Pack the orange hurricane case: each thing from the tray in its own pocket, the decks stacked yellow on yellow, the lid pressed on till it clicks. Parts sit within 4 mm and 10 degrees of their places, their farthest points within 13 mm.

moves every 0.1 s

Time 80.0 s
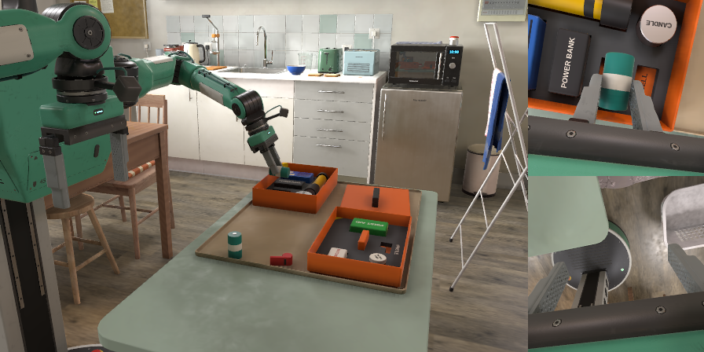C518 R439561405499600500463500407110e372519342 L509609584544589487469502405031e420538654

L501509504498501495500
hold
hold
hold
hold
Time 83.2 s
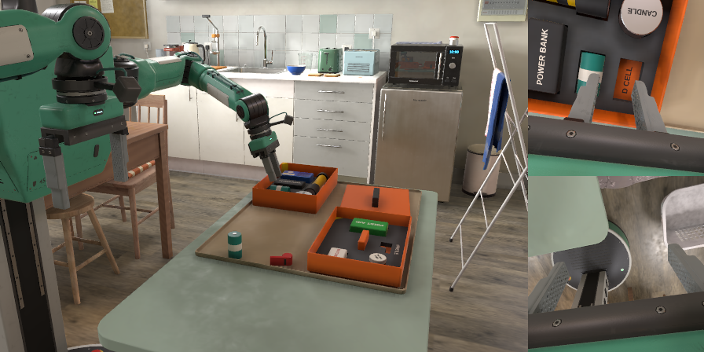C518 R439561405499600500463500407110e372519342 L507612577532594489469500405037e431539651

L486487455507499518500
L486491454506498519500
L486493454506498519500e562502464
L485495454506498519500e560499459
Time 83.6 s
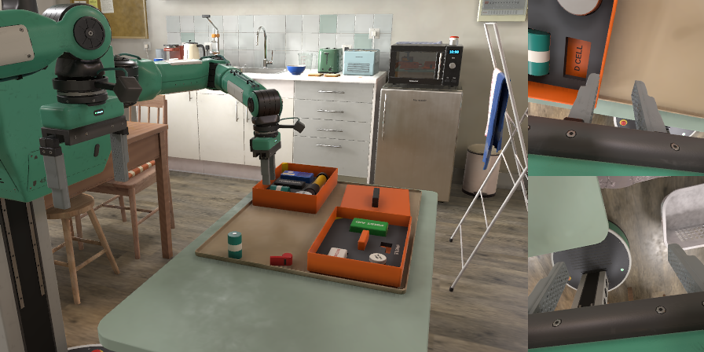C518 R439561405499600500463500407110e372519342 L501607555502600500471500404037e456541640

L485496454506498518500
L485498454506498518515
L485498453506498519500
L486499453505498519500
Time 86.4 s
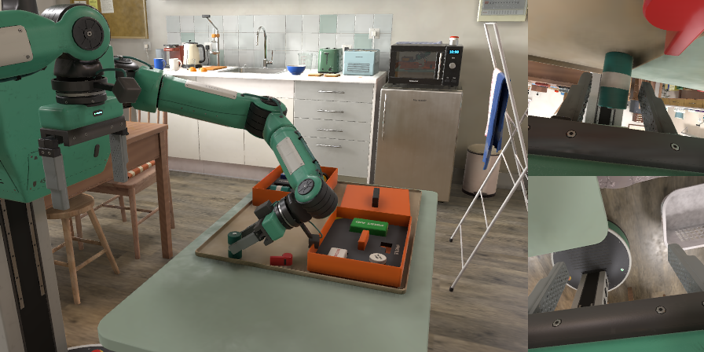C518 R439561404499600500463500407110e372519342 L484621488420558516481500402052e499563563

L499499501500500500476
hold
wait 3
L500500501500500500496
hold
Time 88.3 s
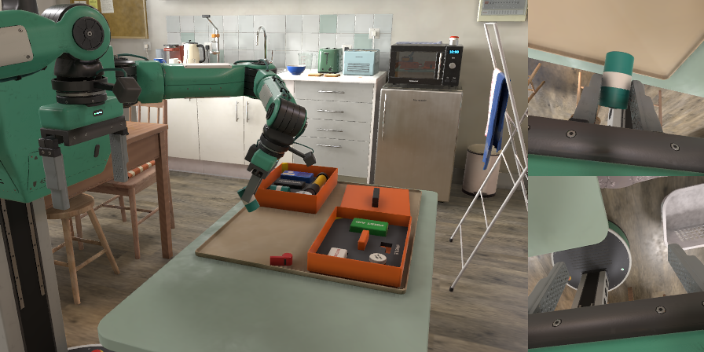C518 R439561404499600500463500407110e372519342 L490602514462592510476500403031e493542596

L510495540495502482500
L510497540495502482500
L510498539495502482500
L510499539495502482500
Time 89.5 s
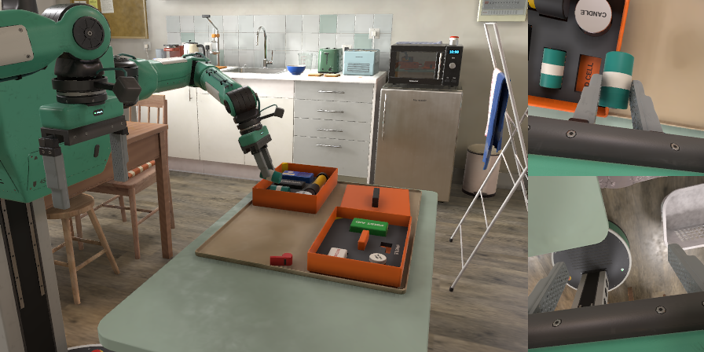C518 R439561405499600500463500407110e372519342 L503605564540591487469500405031e438540649

Re501500500 L507515532494502484500e451498516
L505516522495502486500e466499510
L502514511496501490500e482500505
L500509504
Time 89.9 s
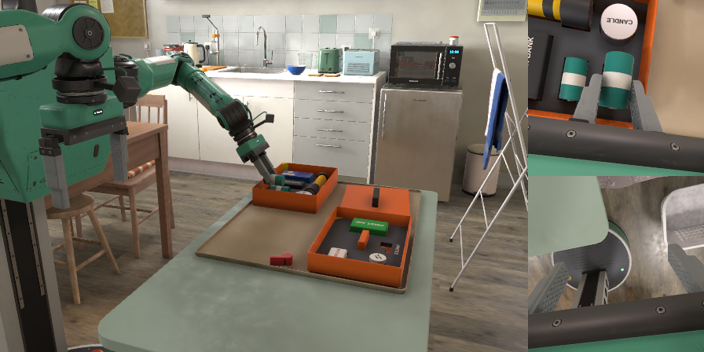C518 R439561405499600500463500407110e372519342 L505612572554582481467500406031e422539653

hold
hold
L498498499500500499500
hold
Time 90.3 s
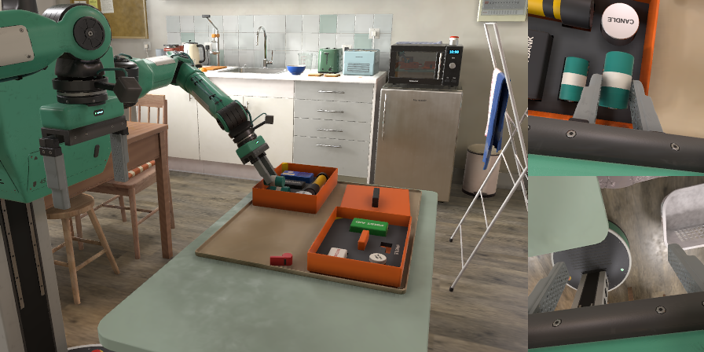C518 R439561405499600500463500407110e372519342 L505612572555581481467500406031e422539654

L499499500
L499500500
L499508500
L498516500
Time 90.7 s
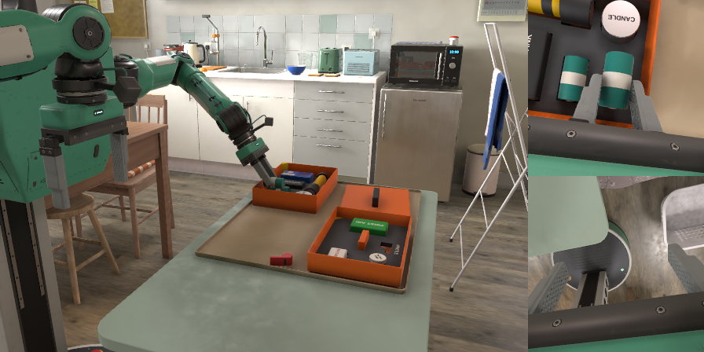C518 R439561405499600500463500407110e372519342 L505614572555581481467500406031e422539653

L499521500
L499521500
L499517499
L498511500
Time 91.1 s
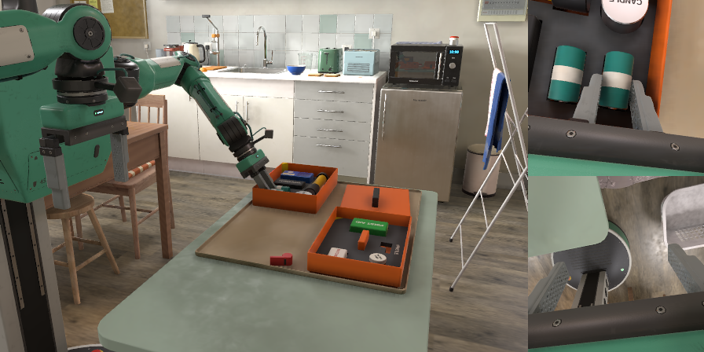C518 R439561405499600500463500407110e372519342 L505623572555581481467500406031e427539652

L498504500
hold
hold
L499499500500500501500
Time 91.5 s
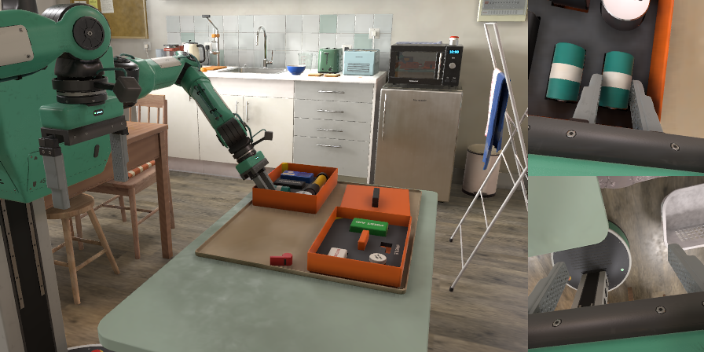C518 R439561405499600500463500407110e372519342 L504624572555581481467500406031e427539652

hold
hold
L499500500500500499510
L499500500500500499506
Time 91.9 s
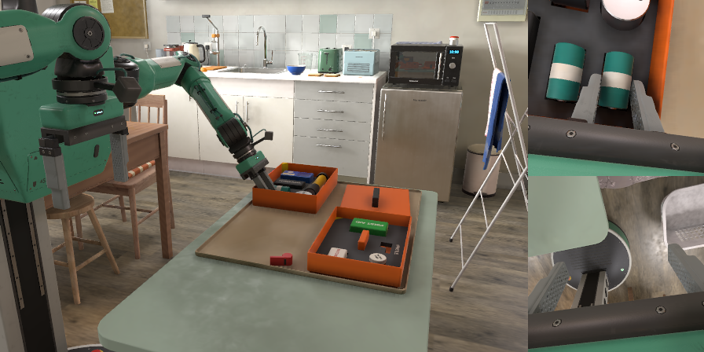C518 R439561405499600500463500407110e372519342 L504624572555581481467500406040e427539652

L499500500500500500500
hold
hold
hold
L500491500
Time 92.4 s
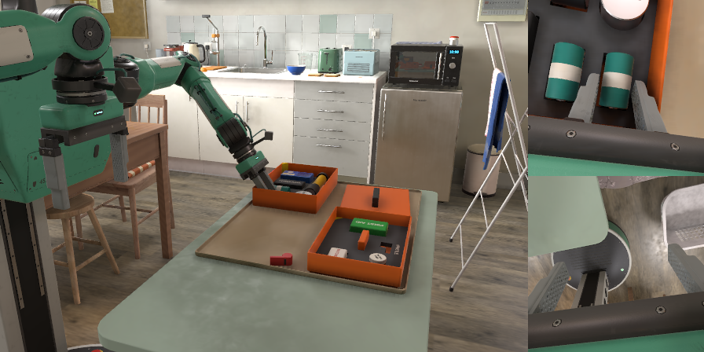C518 R439561404499600500463500407110e372519342 L504624572555582481467500406037e428539652

L500481500
L500468496501499501500
L499460489501498503500
L501465473502497506500
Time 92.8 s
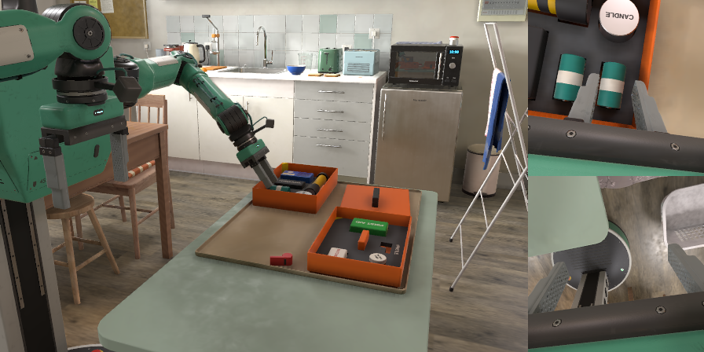C518 R439561405499600500463500407110e372519342 L505612570553583483468500405037e425539653

L502476459503495508500
L503485450503495509500
Re501501500 L503490447503495509500e572502464
L502494447503495509500
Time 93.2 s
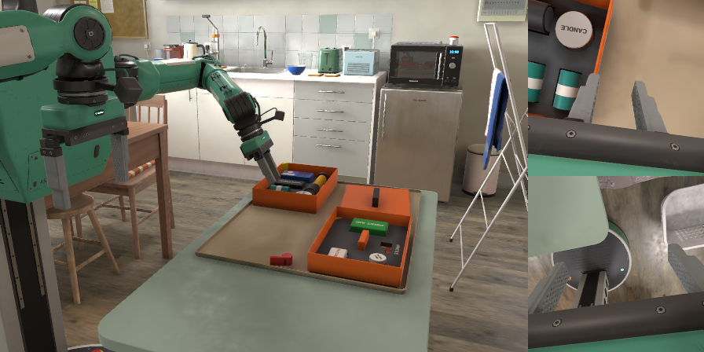C518 R440561405499600500463500407110e372519342 L506605551543590489475500403037e451541643

L502495448503494508506
L501497447502494509500
L502498446502495509500
L503499447502495509500e548497444
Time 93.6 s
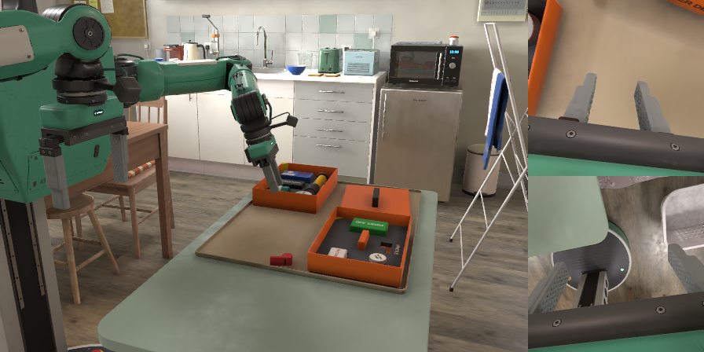C518 R439561404499600500463500407110e372519342 L508604529532595495483501401043e477540622

L503500447501495509500e541497443
L502500447501494509500e536498443
L502502447501495510500
L502504447501495510500
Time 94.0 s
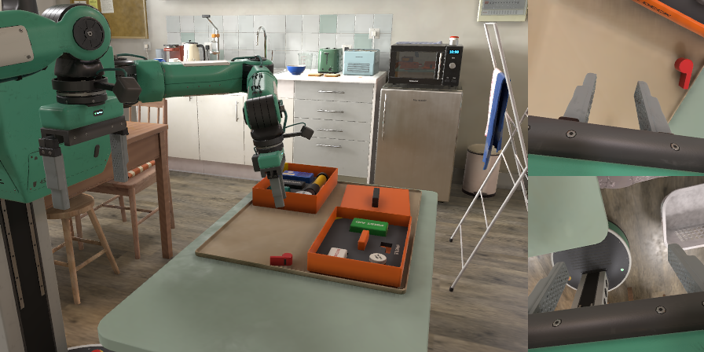C518 R439561404499600500463500407110e372519342 L510604506518598500491501400043e492540598

L502508448500495509500
L502512450500495509500
L502517455500495508500e511512452
L501520469500496507500e506513465
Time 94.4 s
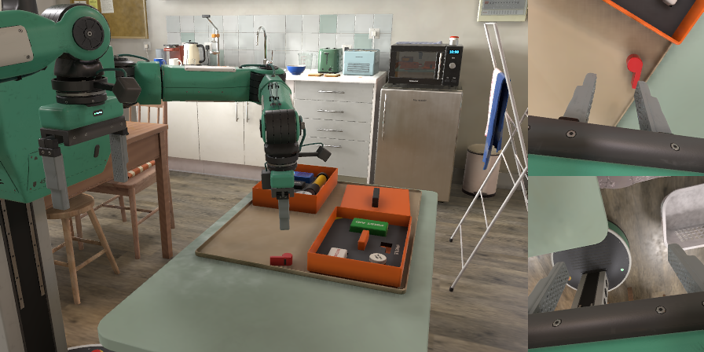C518 R439561404499600500463500407110e372519342 L512609485505600501498501400043e500544576

L501519483500497505500e503510479
L500512495e501507492
hold
hold
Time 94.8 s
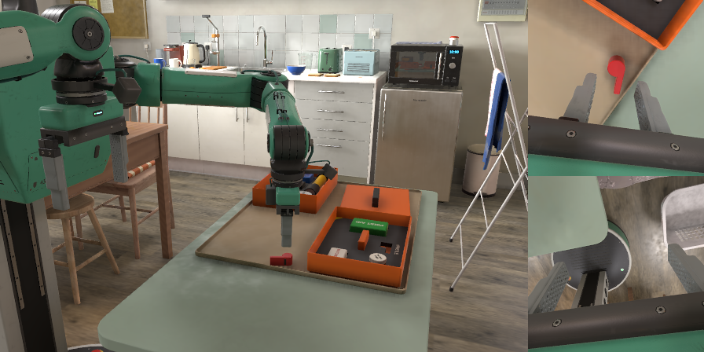C518 R439561404499600500463500407110e372519342 L512615480500600501501501400043e500547570

hold
hold
hold
hold
L500500502
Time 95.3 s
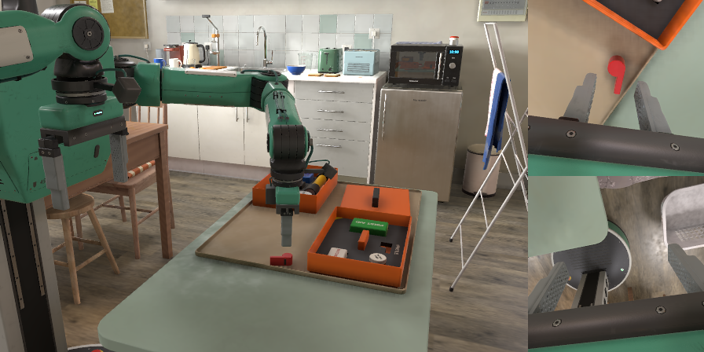C518 R439561404499600500463500407110e372519342 L512615480500600501501501400043e500547571

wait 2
L499499501
hold
L499503501
L499511500499500500500
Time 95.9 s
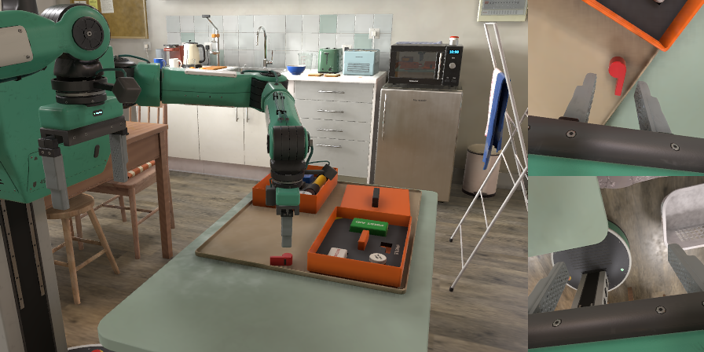C518 R439561404499600500463500407110e372519342 L512616481500600501501501400043e500547571

L499518500
L499521501
L500518500
L499514500
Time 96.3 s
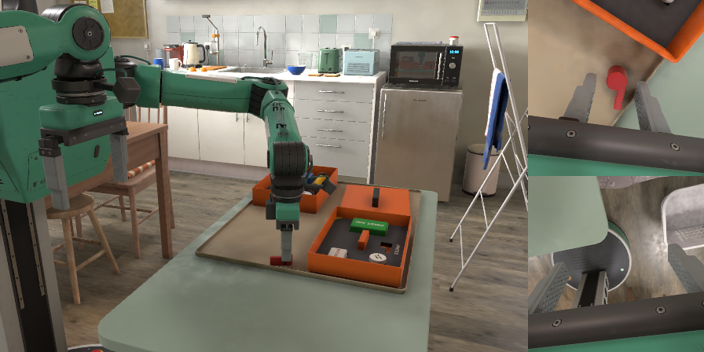C518 R439561404499600500463500407110e372519342 L512624480500600501501501400043e500551570

L499508501
L499503501
hold
L500500501500500499477
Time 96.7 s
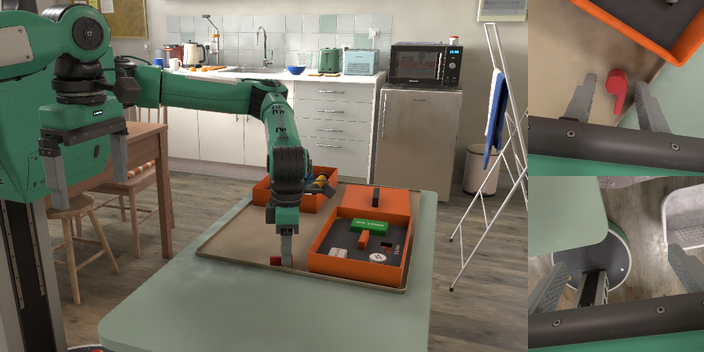C518 R439561404499600500463500407110e372519342 L512626480500600501501501400043e500553570

hold
L499499501
hold
hold
L500499500500500500497
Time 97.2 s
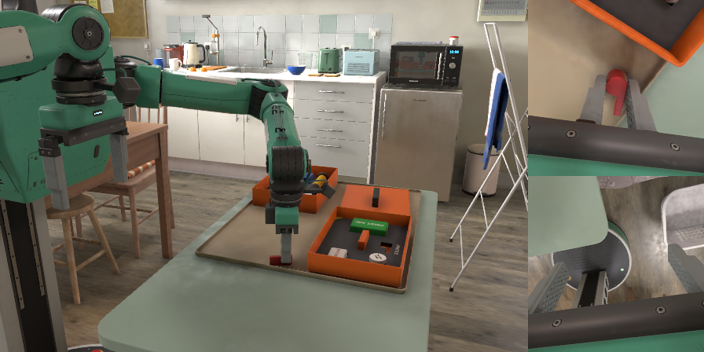C518 R439561404499600500463500407110e372519342 L512626480501600501501501400022e500553570

L500499500500500500497
L499499501
hold
L499498501
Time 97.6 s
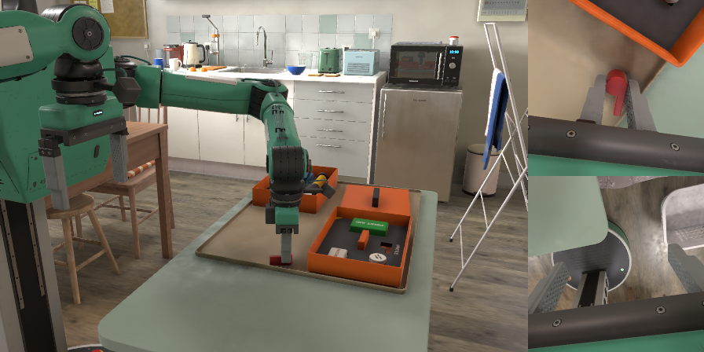C518 R439561404499600500463500407110e372519342 L512626480501600501501501400022e500553570

L500491501500499500500
L500482501500497500500
L504473501499492500500e501487503
L510468502500486500500e501485503
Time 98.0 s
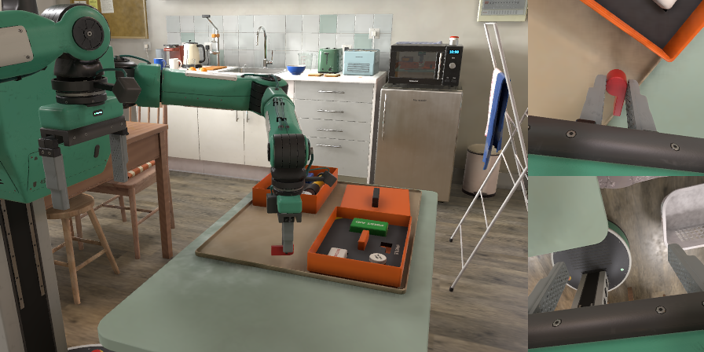C518 R439561404499600500463500407110e372519342 L514618481501600500509500400022e500550571

L519470505500482500500e501486501
L527475507500480500500e501488500
L532482507500480500500
L535487507500480500500
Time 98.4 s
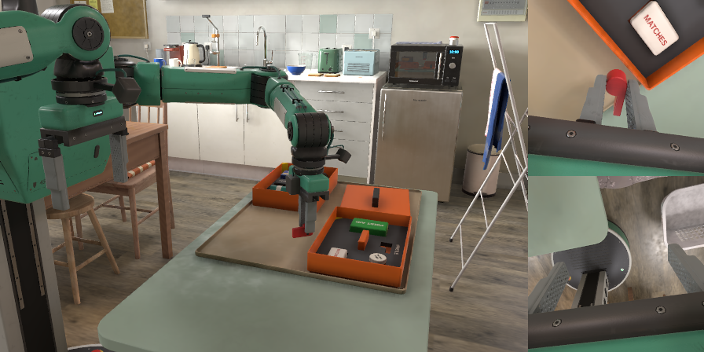C518 R439561404499600500463500407110e372519342 L523609483500600500533500406022e500544572

L536492508500480500500
L538494509500480500500
L537497508500480500500
L537499508500481500500
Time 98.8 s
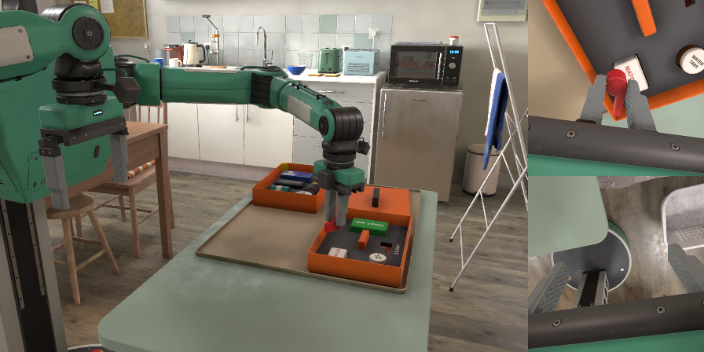C518 R439561404499600500463500407110e372519342 L541607487499600501562501422022e501544570

L537500508500481499500
L538500508500480499500e501498486
L537502508500480499500
L537503508500481499500
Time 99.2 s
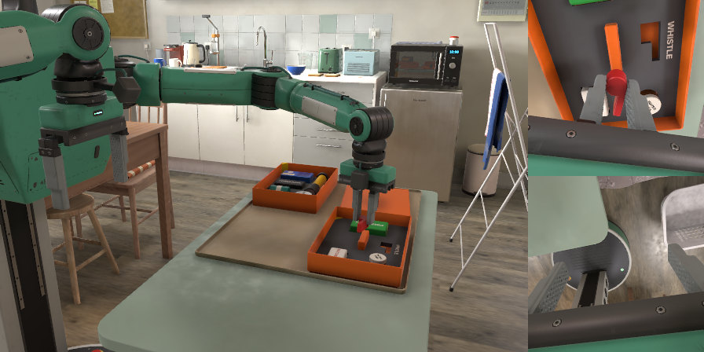C518 R439561404499600500463500407110e372520342 L557608490500600501582501442022e501544565

L536506508500481500500
L533509507499481500500
L523512505500485499500
L513513503500490499500
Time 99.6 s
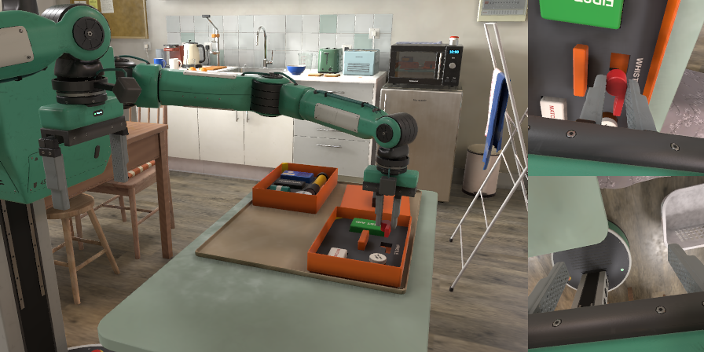C518 R439561404499600500463500407110e372520342 L569612493499600500593501464022e502547556

L505508501500495499500
L501502502
hold
hold
hold
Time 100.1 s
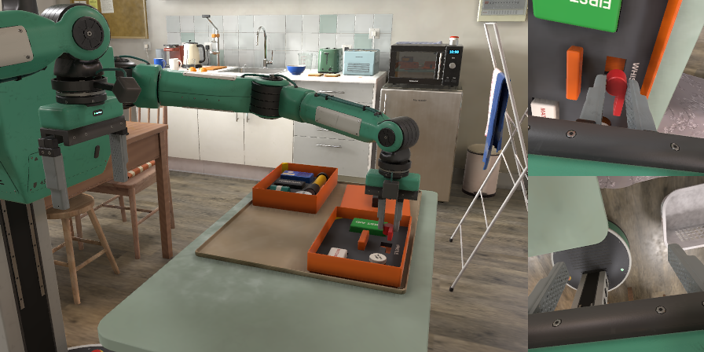C518 R439561404499600500463500407110e372520342 L570613493500600500594500467022e501548555

hold
L498507501
L498514502
L498518502
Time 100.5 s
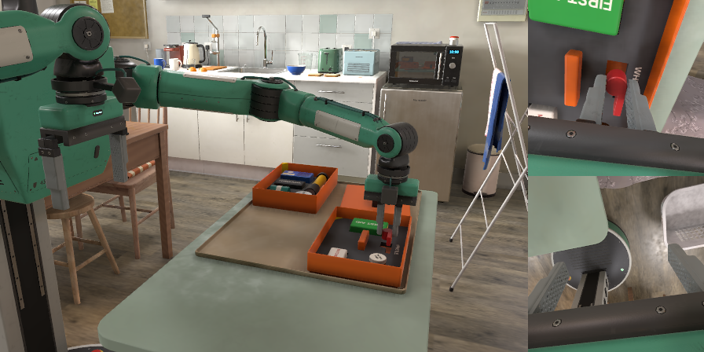C518 R439561404499600500463500407110e372520342 L570618493500600500594500466022e501550555

L499517501
L498515501
L498510501
L499504500
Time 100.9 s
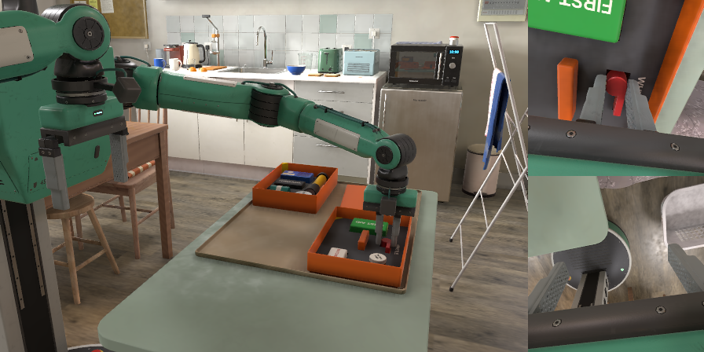C518 R439561404499600500463500407110e372520342 L570623493500600500594500466022e501553554

hold
hold
L499499501
L499499501500500500505
hold
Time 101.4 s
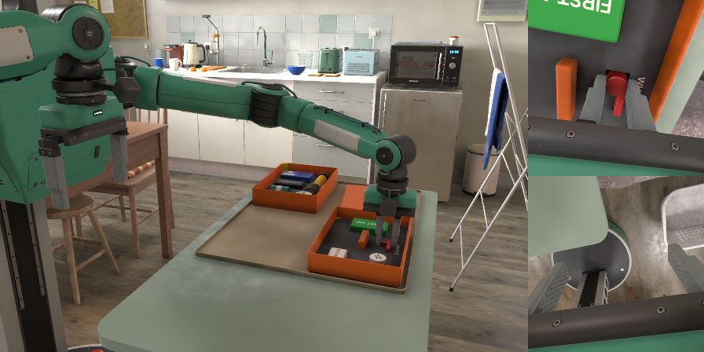C518 R439561404499600500463500407110e372520342 L570624493500600500594500466027e501554554

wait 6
L498499501
hold
hold
hold
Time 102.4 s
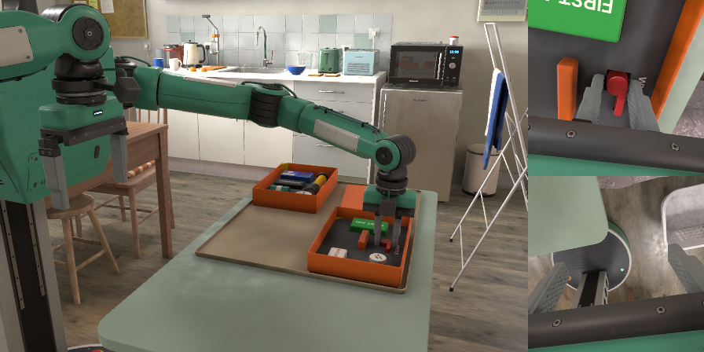C518 R439561404499600500463500407110e372520342 L570624493500600500594500466027e501554554

L499493501e500494497
L499485501
L496474501
L491470502
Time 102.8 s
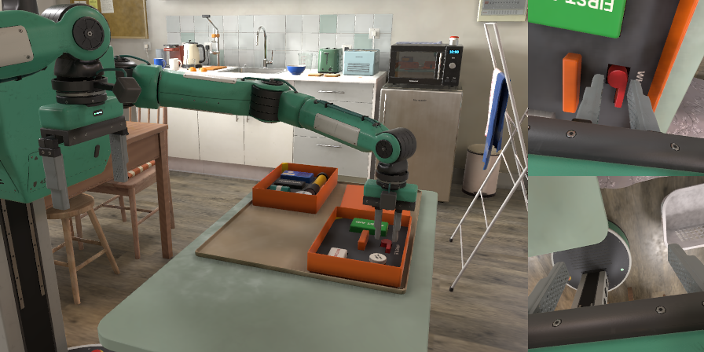C518 R439561404499600500463500407110e372519342 L569618493500600500594500466027e501550556

L481474504
L471484505500500500508
L472494506
L479500504500500500500
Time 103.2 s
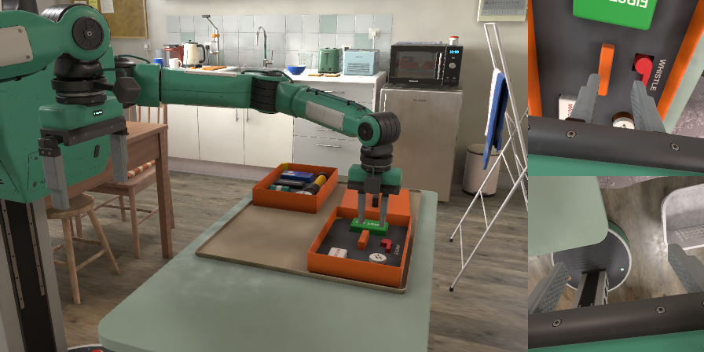C518 R439561404499600500463500407110e372519342 L560611494500600500594500466035e501547566

L489502502
hold
hold
hold
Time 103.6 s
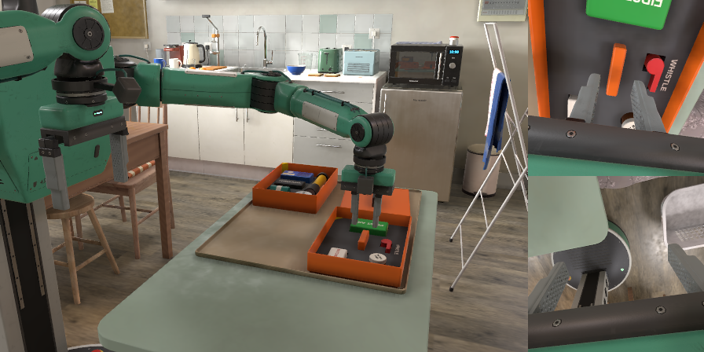C518 R439561404499600500463500407110e372519342 L557612495500600500594500466035e501547568

L499508501e500502496
L499516501e500506495
L499521501e500510494
L499520500e499511495
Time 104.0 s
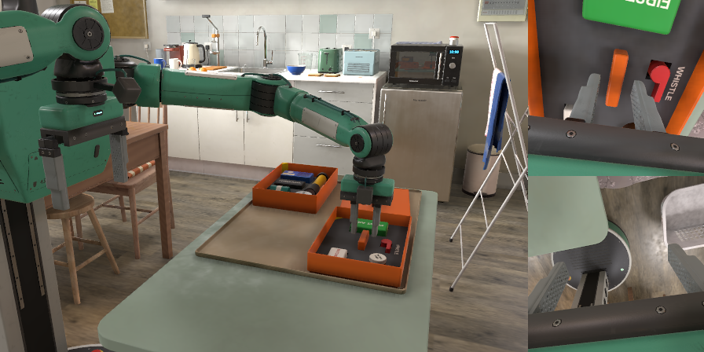C518 R439561404499600500463500407110e372519342 L557619495500600501594500466035e501549567

L499516500e500508494
L499512500
L499506501
hold
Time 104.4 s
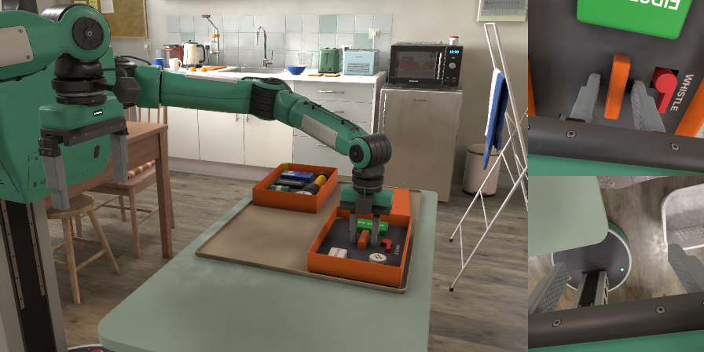C518 R439561404499600500463500407110e372519342 L557623495500600501594500466035e500551567

hold
L499499500500500500475
hold
hold
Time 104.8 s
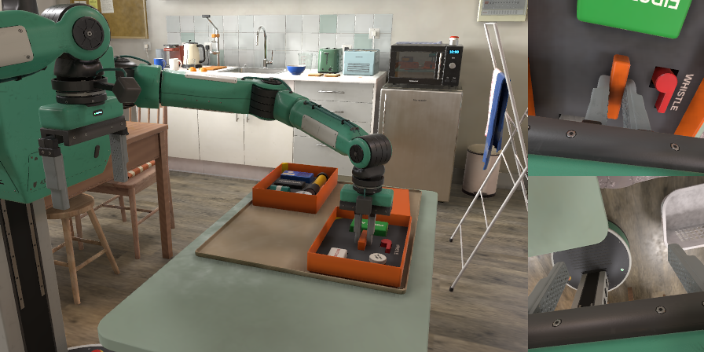C518 R439561404499600500463500407110e372519342 L557623495500600501594500466015e500551567

hold
L499499501500500500494
L499499501500500500494
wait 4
L499492501
L499485502
L499475504
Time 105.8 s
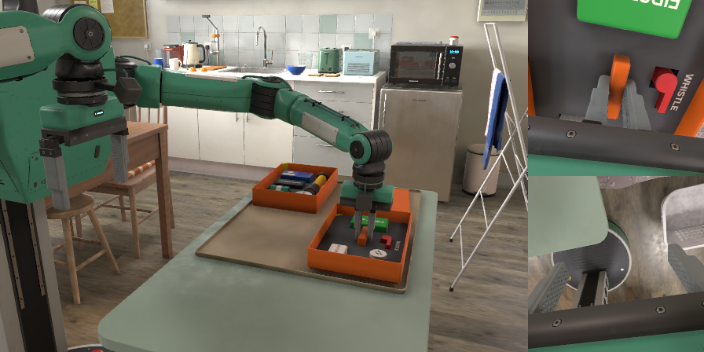C518 R440561404499600500463500407110e372519342 L557620495500600501594500466015e501550567

L496469508
L493467519
L490470529
L488477537
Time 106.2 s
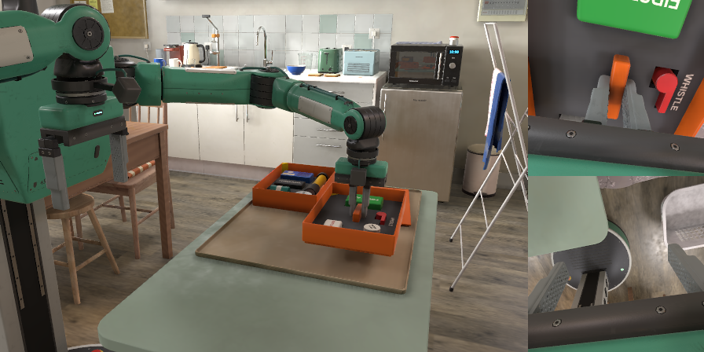C518 R439561404499600500463500407110e372519342 L554608504500600500594500466015e499545576

L488482539e491491537
L487487541e489491538
L486490542
L485492543
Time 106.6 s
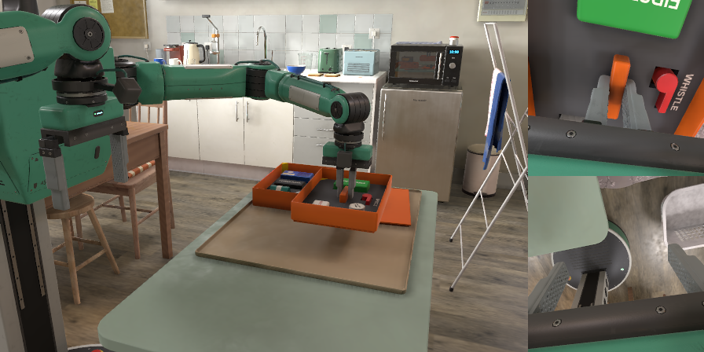C518 R439561404499600500463500407110e372520342 L548604521500600500594500466015e494542593

L486493543
L486495543
L486496543
L486497542e480498532
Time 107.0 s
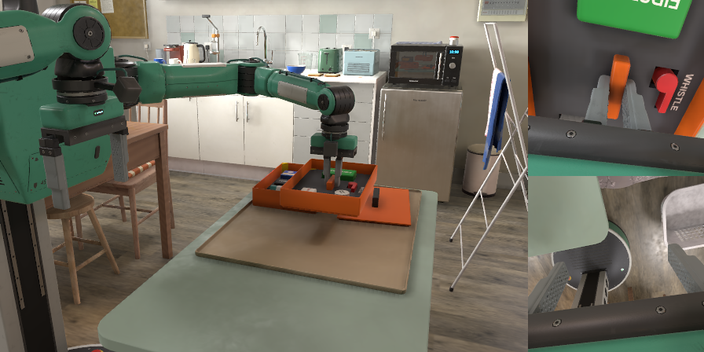C518 R439561405499600500463500407110e372520342 L542603539500600500594500466015e486542610

L486498542e478498532
L485498542e477496531
L485498543
L486497542
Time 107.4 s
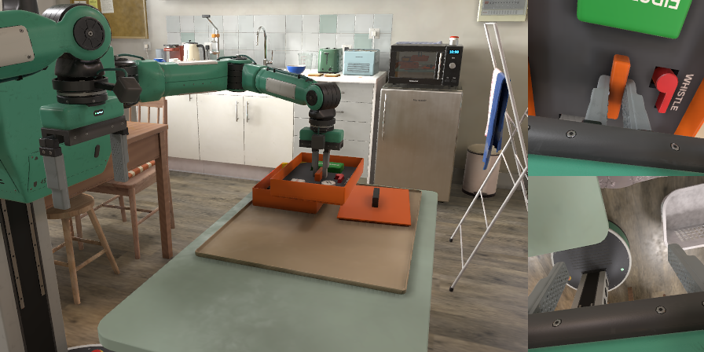C518 R439561405499600500463500407110e372519342 L536603556500600500594500466015e475541623

L486498542
L486498542
L486498542
L486499542
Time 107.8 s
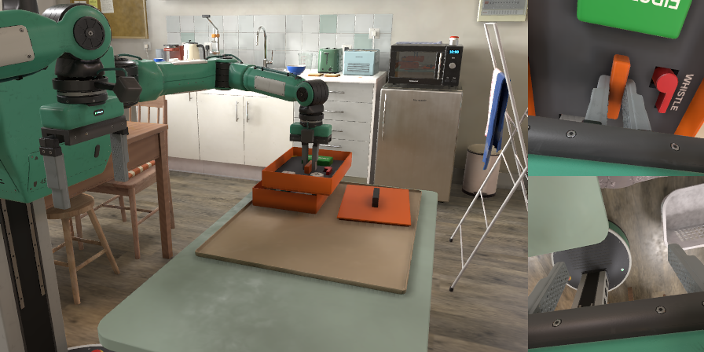C518 R439561405499600500463500407110e372519342 L530603574500600500594500466015e463541635

L486500540
L487501536
L489501531
L491502523
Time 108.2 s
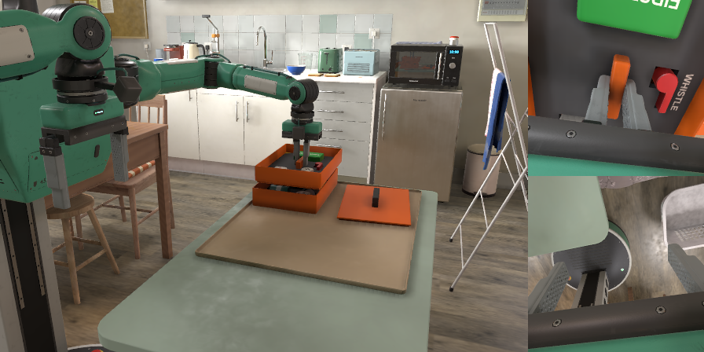C518 R439561405499600500463500407110e372519342 L525605589500600500594500466015e452541642

L494502515
L496501507
L498498502501499499500
L499497499
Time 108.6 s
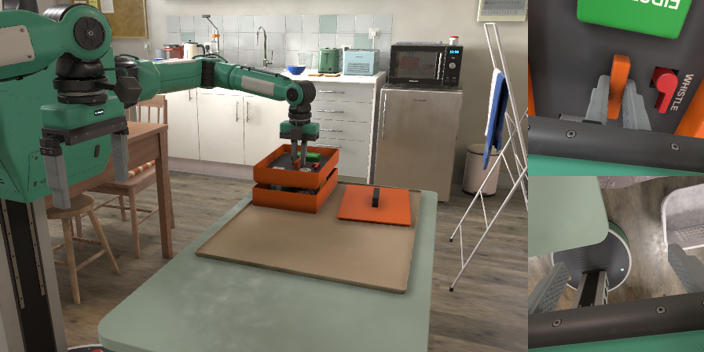C518 R440561405499600500463500407110e372519342 L524606592500600501594500467015e448541644

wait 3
L499497499
hold
hold
L499497499
hold
hold
L497502499500501500500
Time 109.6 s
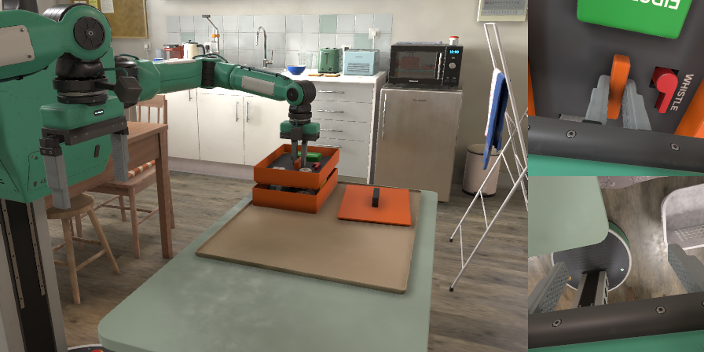C518 R439561405499600500463500407110e372519342 L525606591500600501594500467015e449541644

L495507499499501501500
L495509499
L498507500500500500500
L499505499
